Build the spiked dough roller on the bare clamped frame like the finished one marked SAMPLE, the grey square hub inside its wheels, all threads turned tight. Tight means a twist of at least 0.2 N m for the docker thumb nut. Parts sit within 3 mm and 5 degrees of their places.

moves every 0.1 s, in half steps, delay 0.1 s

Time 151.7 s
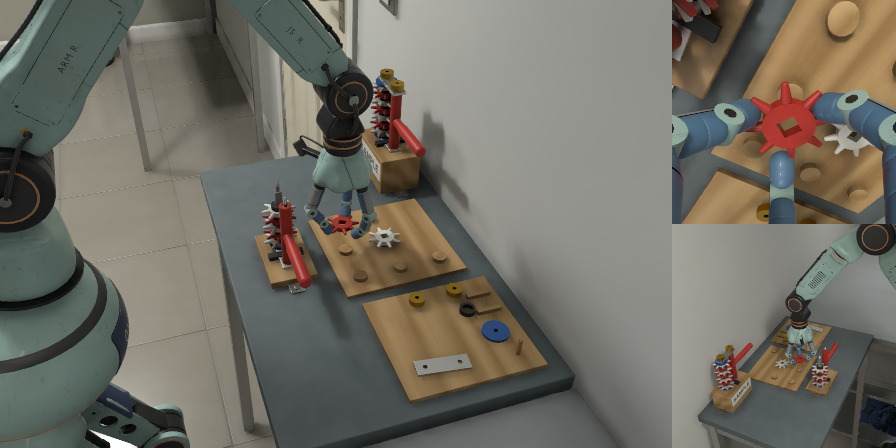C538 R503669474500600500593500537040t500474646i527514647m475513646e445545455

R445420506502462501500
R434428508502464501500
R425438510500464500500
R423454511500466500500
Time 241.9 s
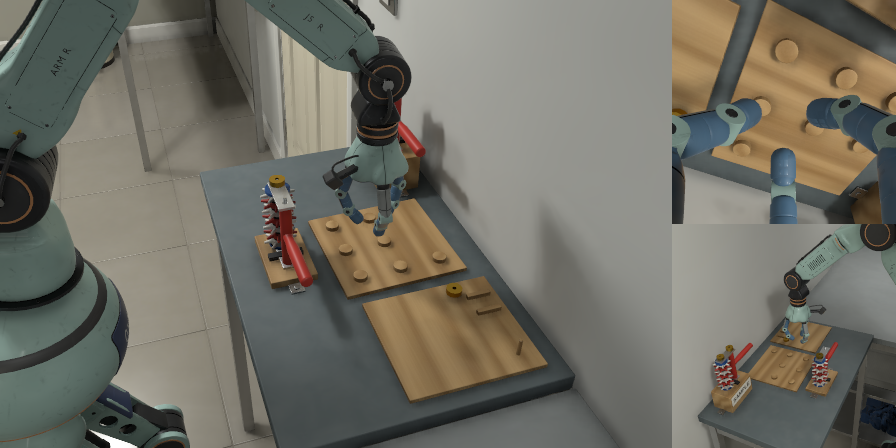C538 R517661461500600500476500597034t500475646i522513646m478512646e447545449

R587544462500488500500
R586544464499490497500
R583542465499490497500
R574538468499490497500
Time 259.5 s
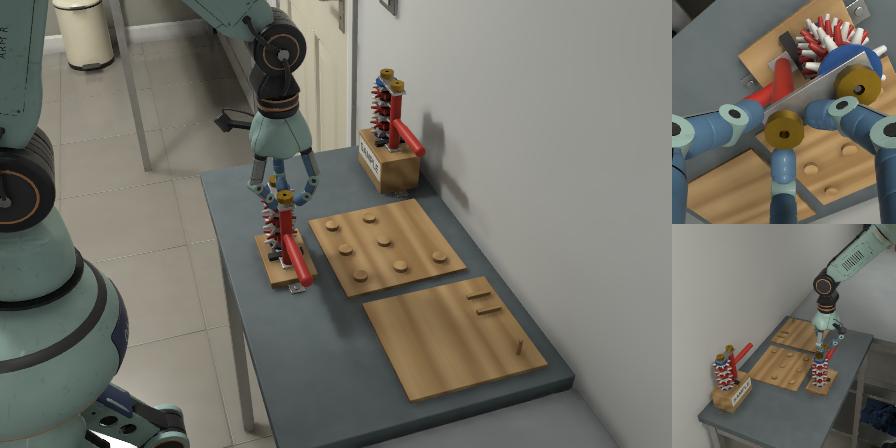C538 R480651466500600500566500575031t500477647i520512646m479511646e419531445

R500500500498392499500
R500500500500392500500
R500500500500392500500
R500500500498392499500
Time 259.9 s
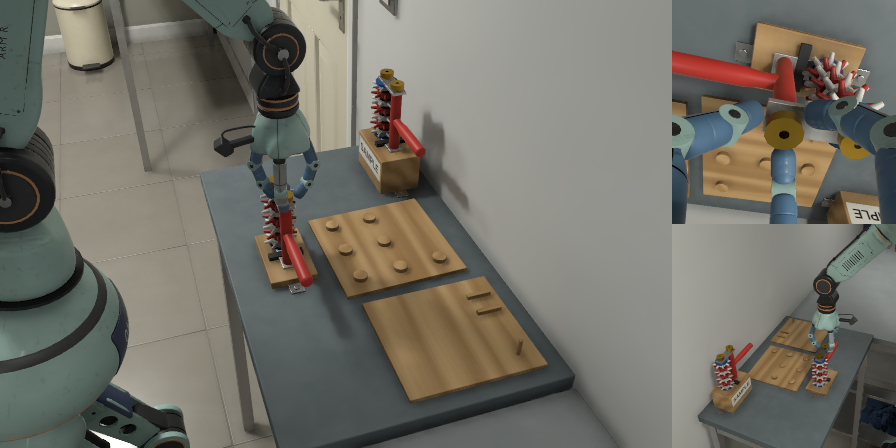C538 R480651466500600500490500600031t500477647i520512646m479511646e419531445

R500500500498392499500
R500500500498390499500
R500500500500390500500t500505500i497498500m504498500
R500500500500392500500
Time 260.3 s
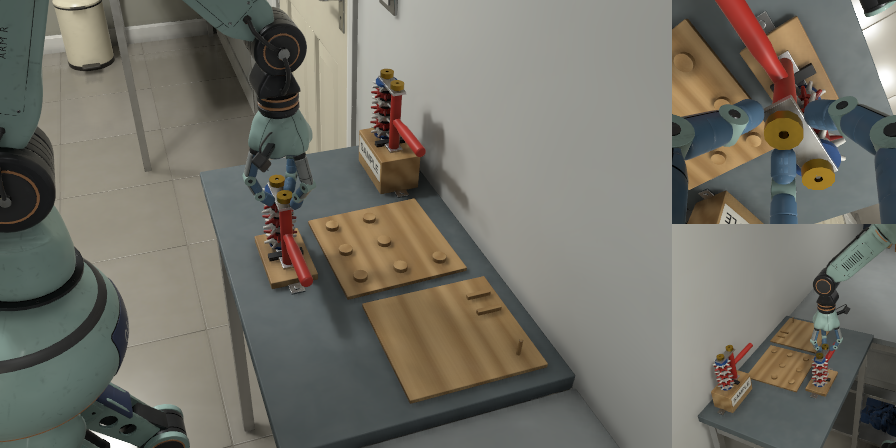C538 R480651466500600500421500561031t500477647i520512646m479511646e419531445

R500500500499400497500t500505500i497498500m504498500
R500500500499436497500t500505500i496498500m504498500
R500500500500478500500t500501500m500501500
Rt500504498i497497498m504498498
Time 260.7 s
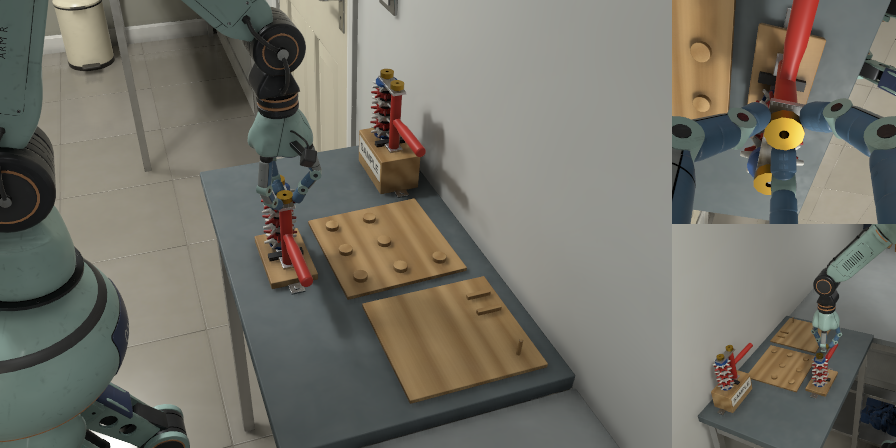C538 R480651466501600500400501498023t500482647i517510646m483510647e418530445

Rt500507496i493495496m509495495
R500500500500508500500
R500500500500544500500i493495496
R500498500502586501500
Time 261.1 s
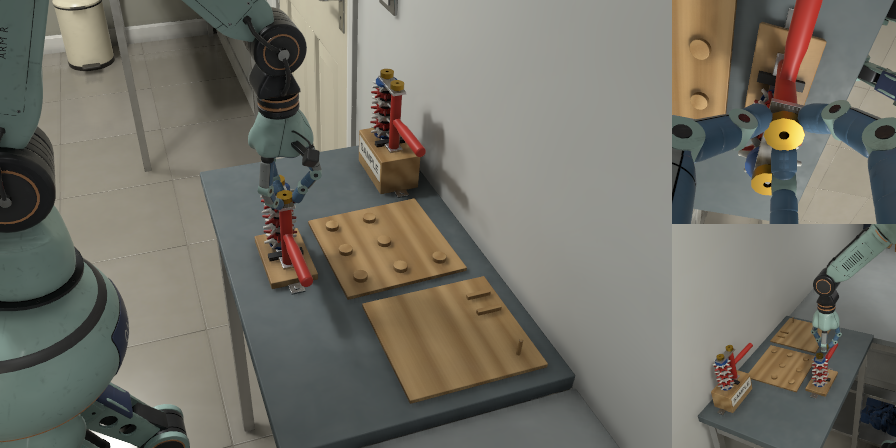C538 R480651466500600500400500499021t500483646i516510646m484509646e419531445

R500498500502606501500t500507497i492495496m508494496
R500500500500608500500t500508497i491495496m508493496
R500498500500608500500t500509496i490494495m510492495
R500498500502608501500i489494495
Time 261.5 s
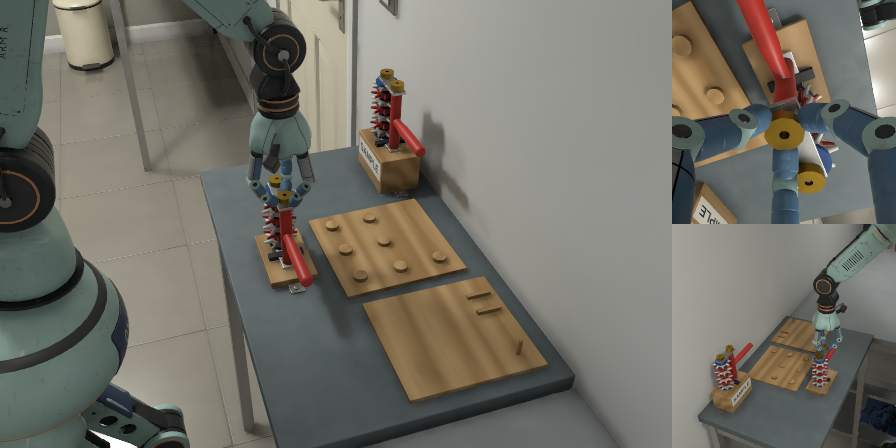C538 R480651466501600500424500564020t500483646i516509646m485510646e419531445

R500500500502610501500m509492495
R500498500502610501500
R500498500502608501500
R500498500502608501500
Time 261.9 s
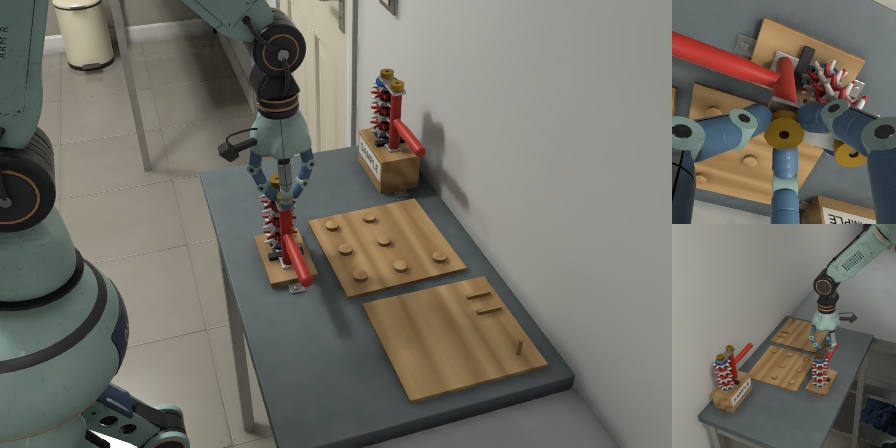C538 R480651466501600500495500600020t500482646i516509646m485510646e418530445

R500498500501610503500
R500498500502608501500
R500498500500608500500m509491495
R500498500500608500500
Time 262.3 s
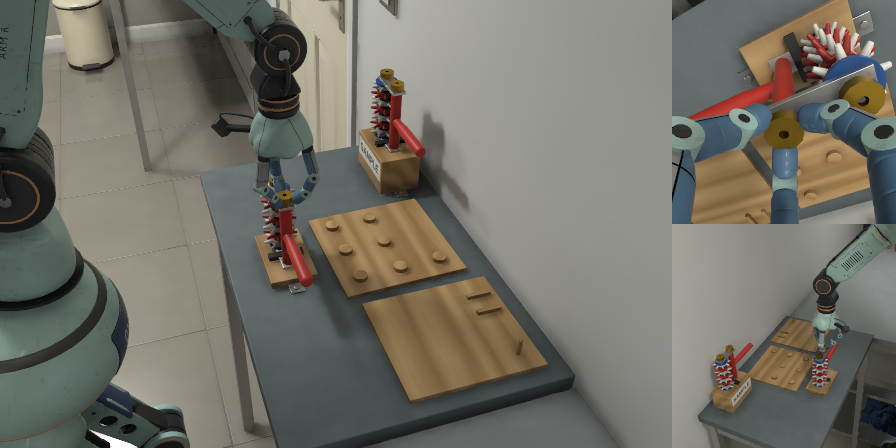C538 R480651466500600500569500572020t500482646i516509646m485510646e419531445

R500498500502610501500
R500498500502610501500
R500498500502608501500
R500498500500608500500
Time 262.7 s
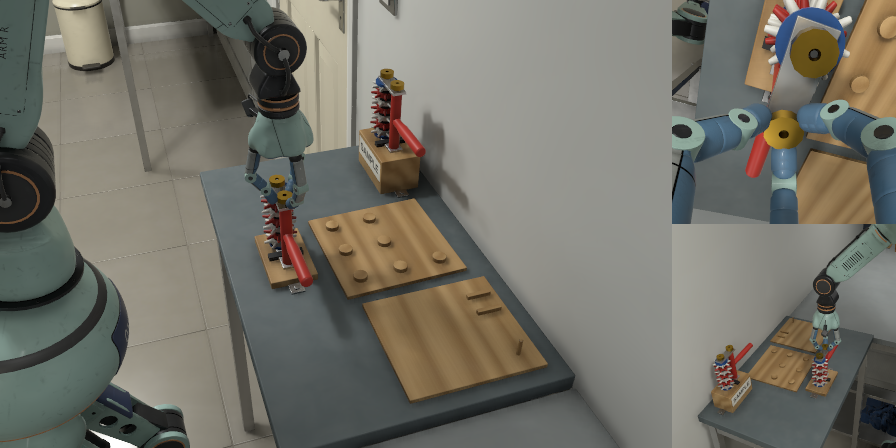C538 R480651466500600500600500499020t500482646i516509646m484509646e419531445

R500498500500610500500
R500498500502608501500
R500498500502608501500
R500498500500608500500
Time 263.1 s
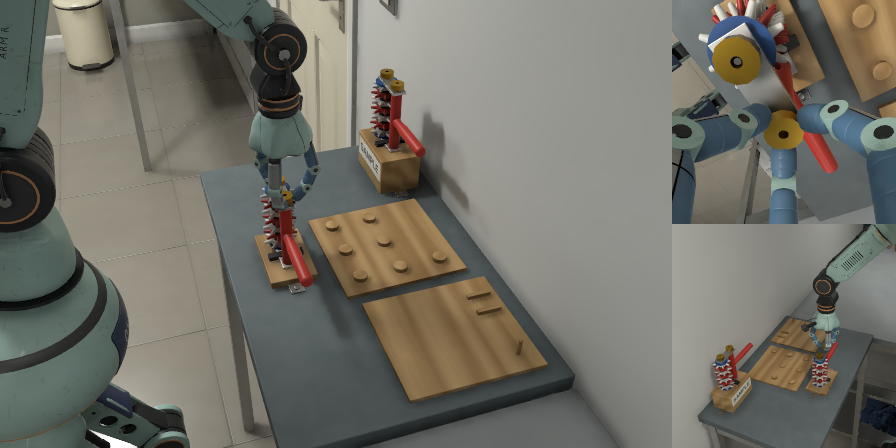C538 R480651466500600500568500427020t500482646i515509646m484509646e419531445

R500498500500610500500
R500498500500610500500
R500498500500608500500i490493494m509491494
R500498500500608500500t500507497i493495496m507493496
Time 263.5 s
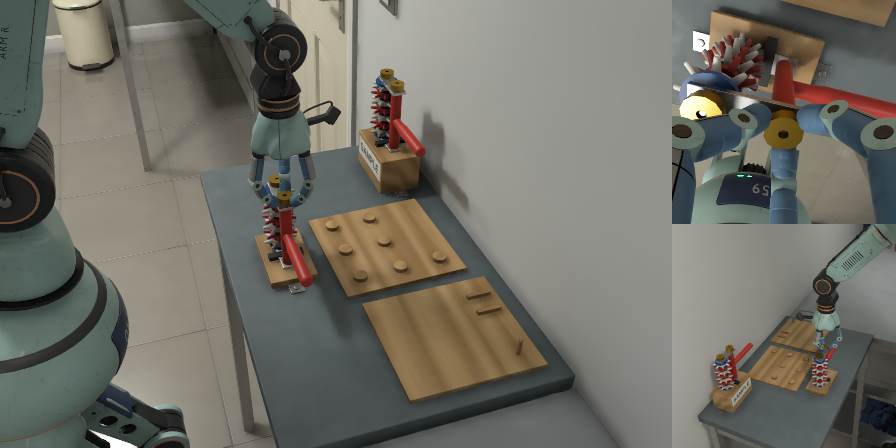C538 R480651466500600500492500400020t500482646i515509646m484509646e419531446

R500498500503610499500t500502499i497498499m502498499
R500498500503594499500t500499500i501501500m499501500
R500498500500518500500t500497500i503502500m497501500
R500500500498436499500t500496500i503502500m496501500
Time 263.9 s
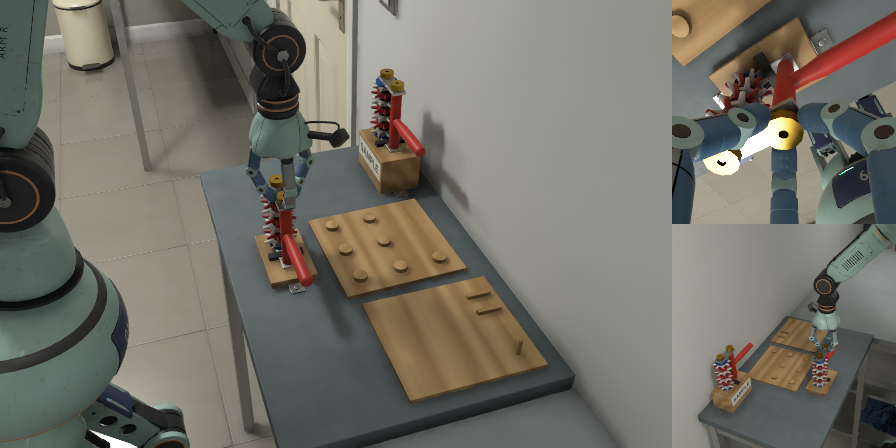C538 R480651466500600501425501434022t500481647i516510646m483510647e418530445

R500500500498400499500
R500500500498392499500t500498500m498501500
R500500500498390499500t500499500i501501500m499501500
R500500500500392500500t500499500i501500500
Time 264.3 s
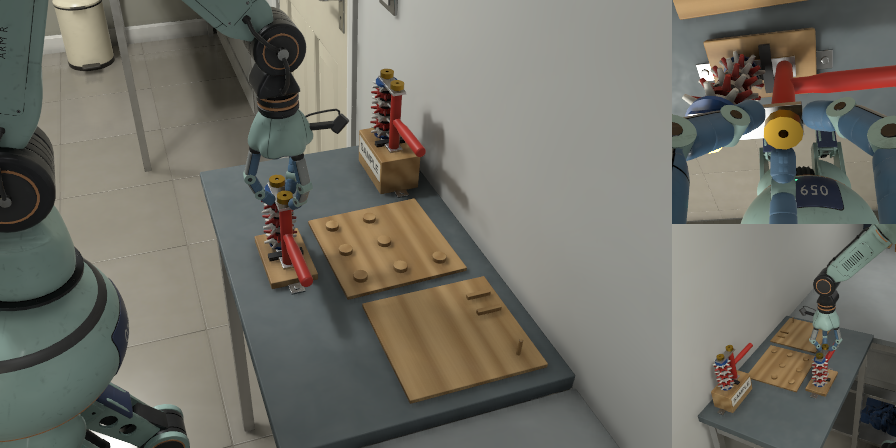C538 R480651466501600500477500403030t500477647i519512646m480511647e418530445

R500500500500392500500i501500500
R500500500498392499500i501500500
R500500500498392499500
R500500500500390500500
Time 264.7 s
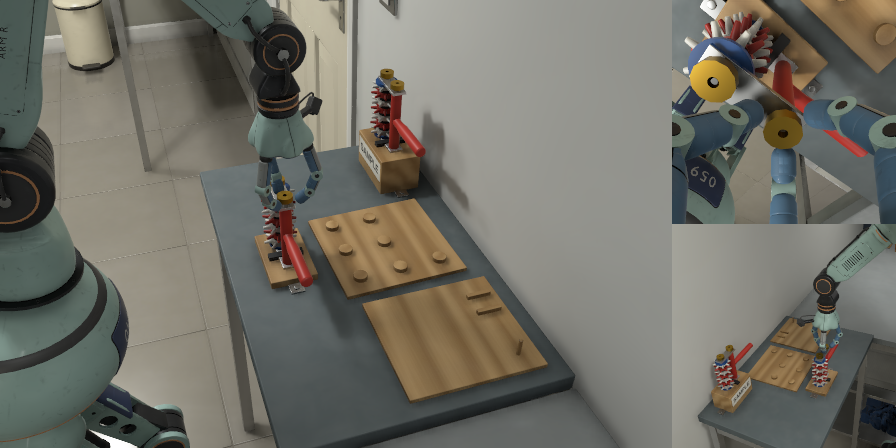C538 R480651466501600500555500417031t500476647i520512646m479512647e418530445

R500500500500392500500
R500500500498392499500
R500500500498392499500
R500500500498390499500
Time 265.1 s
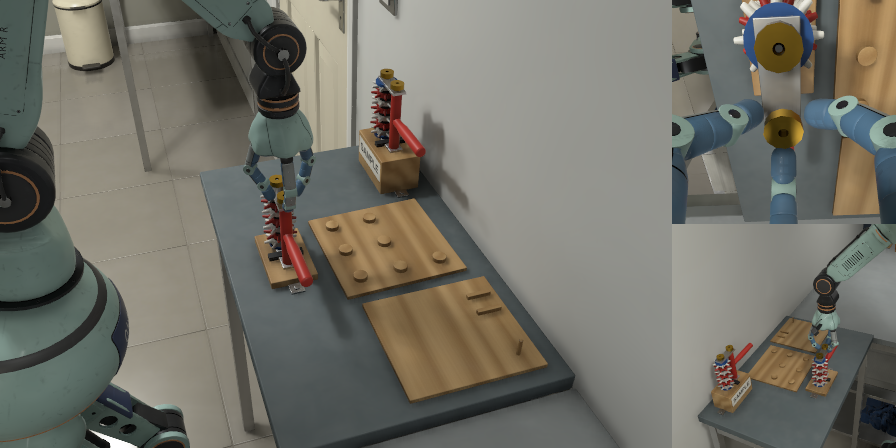C538 R480651466500600500599500483031t500476647i520512646m479512647e418530445

R500500500498392499500
R500500500500392500500
R500500500500392500500
R500500500498392499500
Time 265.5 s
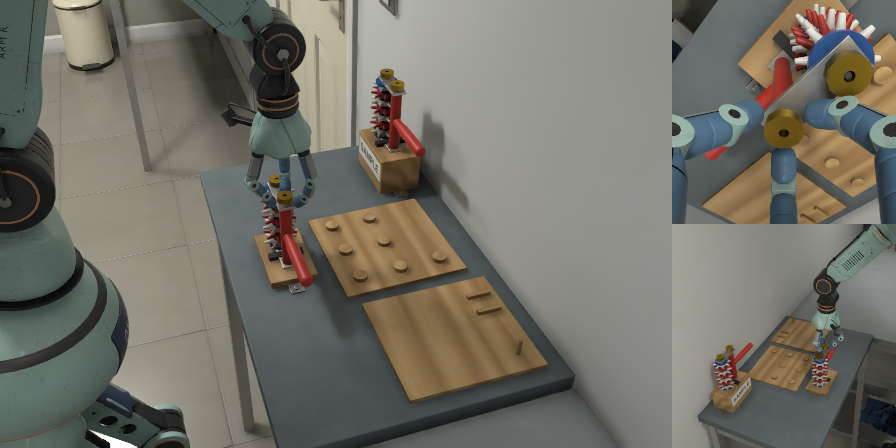C538 R480651466500600500579499561031t500476647i520512646m479512647e418530445

R500500500498392499500
R500500500498390499500
R500500500498392499500
R500500500498390499500
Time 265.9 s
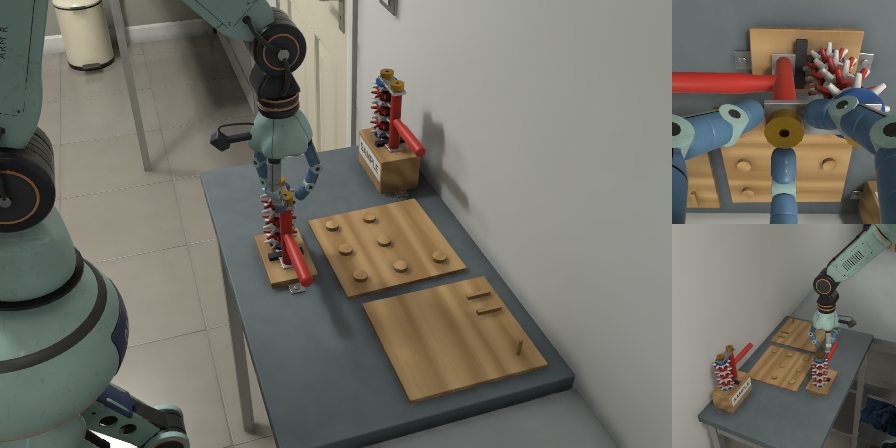C538 R480651466500600500510500599031t500476647i520512646m479512647e419531445

R500500500500390500500
R500500500500392500500
R500500500498392499500
R500500500498390499500t500505500i496498500m504498500
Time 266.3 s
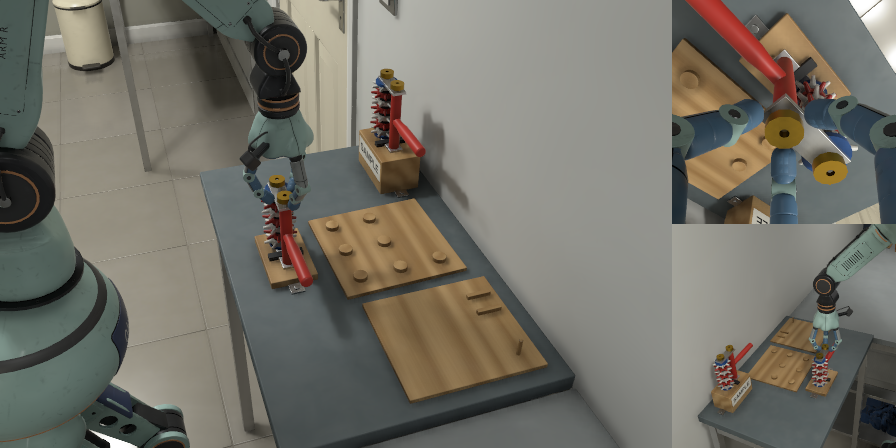C538 R480651466500600501434500575031t500476647i520512646m479512647e419531445

R500500500498392499500
R500500500500398500500t500505500i496498500m504498500
R500500500500436500500t500505500i496498500m505497500
R500500500501478498500t500501500i500499500
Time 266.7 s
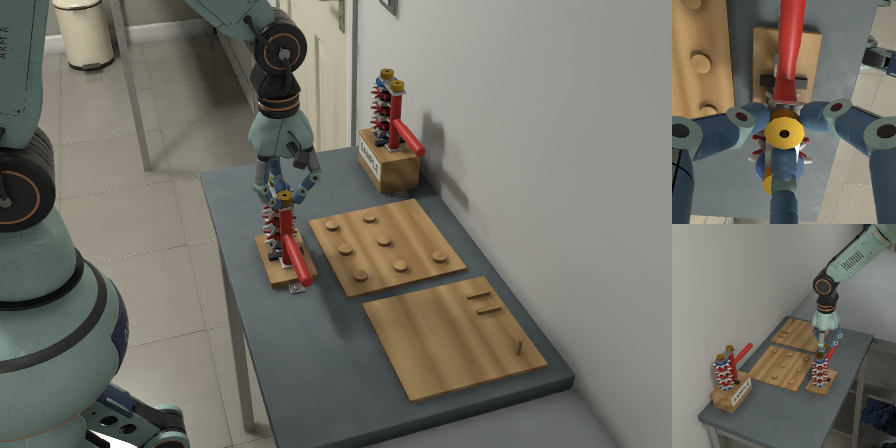C538 R480651466500600500400500505024t500481647i517510647m482510647e419531445

Rt500502499i498497499m503498499
Rt500506497i493494496m508496496
R500500500500508500500t500510495i488492493m512494493
R500500500499546502500t500511495i488492493m512494493
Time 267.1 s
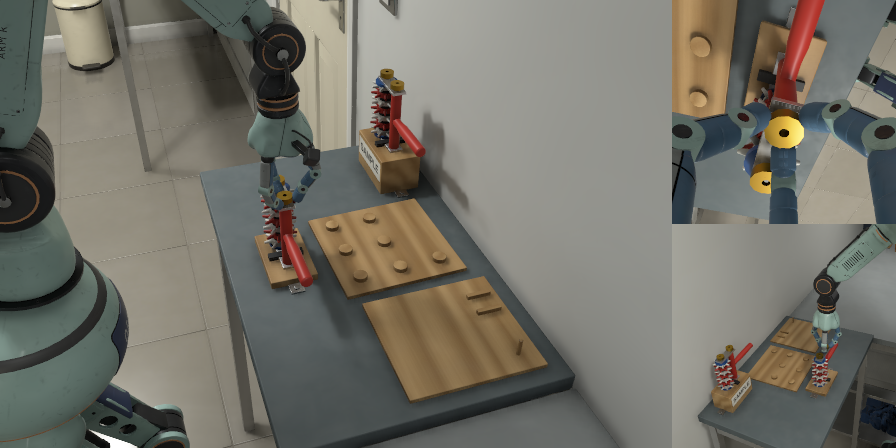C538 R480651466500600501400500495021t500482647i516510647m484509647e418530445

R500500500499586502500
R500500500500604500500m510493494
R501498498502608501500m510492494
R501498498502610501500
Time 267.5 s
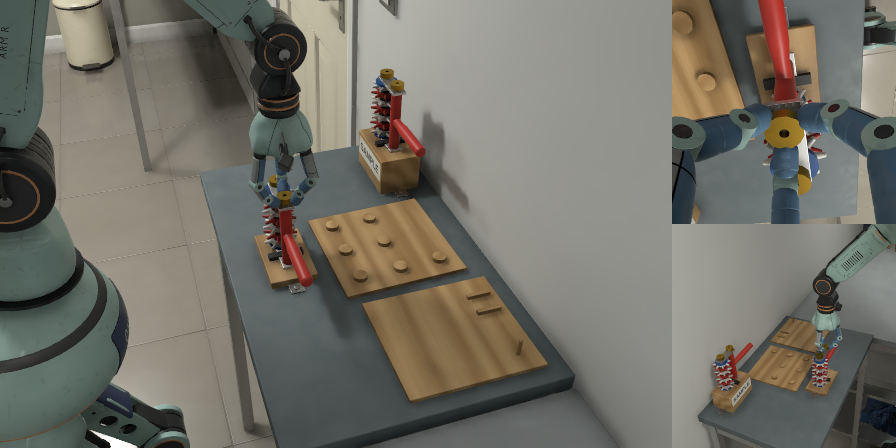C538 R480651466500600500412500547020t500483646i516509646m485510646e419531446

R500500500500608500500
R500498500500608500500
R500498500502610501500
R500500500502610501500
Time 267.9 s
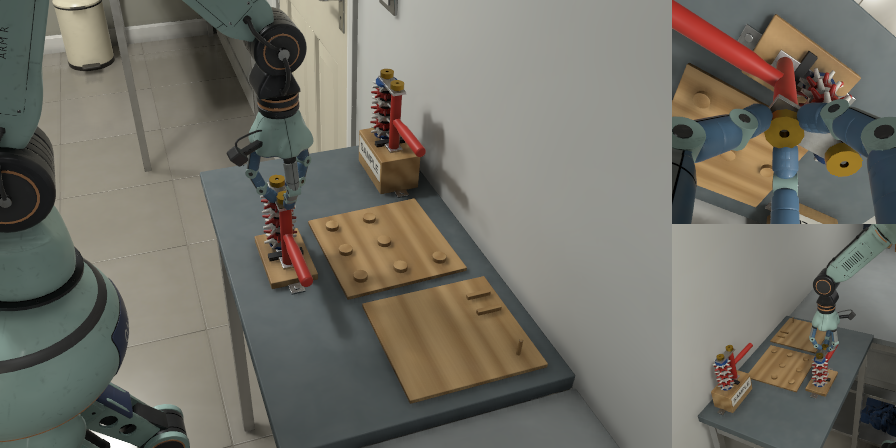C538 R480651466500600500474500596020t500483646i516509646m485510646e419531445

R500498500502608501500
R500498500502608501500
R500498500500608500500i488494494m509491494
R500498500500608500500
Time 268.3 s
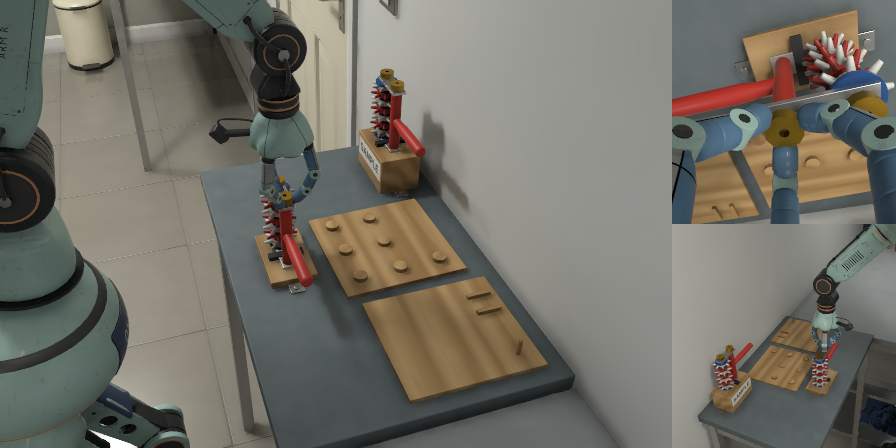C538 R480651466500600500553500585020t500483646i516509646m485510646e419531445

R500498500502610501500
R500498500502610501500
R500498500502610501500
R500498500500610500500
